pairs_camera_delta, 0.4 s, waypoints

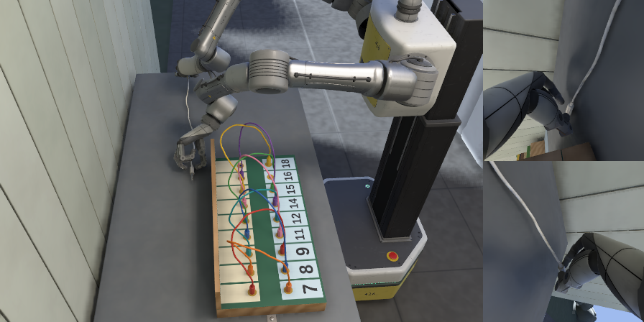R -212 -340 1768, -9 0 100, -100 2 -9, 2, tips 18 37 122, 19 63 124, 7 48 70, -11 46 62. L -162 25 1442, 3 100 0, 99 -3 10, 11, tips 17 -31 122, 18 -70 124, 7 -47 80, -11 -43 71. Base. Camera 1056, 0 -71 -71

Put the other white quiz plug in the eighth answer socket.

R: position x=+0 y=+0 z=+0 grip=-2 thumb thumb_x=+0 thumb_y=+5 thumb_z=-2 index index_x=+0 index_y=-5 index_z=-2 middle middle_x=+0 middle_y=+0 middle_z=+0 ring ring_x=+0 ring_y=+0 ring_z=+0 | L: position x=+1 y=+9 z=+10 rotation rx=+0.1 ry=+0.1 rz=+0.2 grip=-1 thumb thumb_x=+0 thumb_y=+0 thumb_z=+0 index index_x=+0 index_y=+0 index_z=+0 middle middle_x=+0 middle_y=+0 middle_z=+0 ring ring_x=+0 ring_y=+0 ring_z=+0 | base forward=+0 left=+0 turn_left=+0.0
